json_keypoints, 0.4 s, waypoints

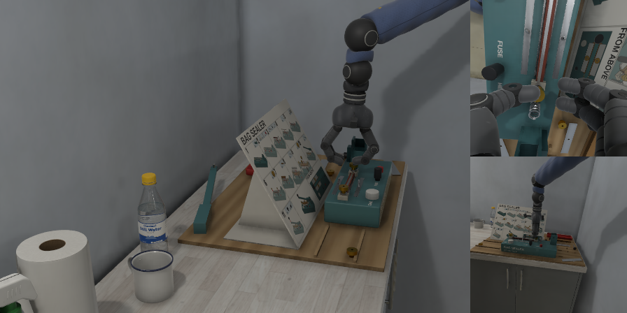R 724 -326 112, 6 2 -100, 93 36 6, 23, tips 0 -23 158, 15 22 160, -15 22 160. Base. Camera 118 1112 657, 54 -78 -32, -83 -56 -3
{"arm": {"points": [716.7, -328.9, 232.1, 704.0, -334.2, 111.0, 743.6, -318.8, 113.6], "thumb": [0.0, -23.5, 158.4], "index": [15.2, 21.8, 160.4], "middle": [-15.2, 21.5, 159.9]}, "base": [0.0, 0.0, 0.000]}

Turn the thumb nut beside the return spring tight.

{"arm": {"points": [734.9, -342.9, 227.5, 721.1, -348.3, 106.3, 763.4, -331.8, 109.3], "thumb": [0.0, -26.5, 162.1], "index": [15.2, 22.1, 160.3], "middle": [-15.2, 21.6, 159.8]}}
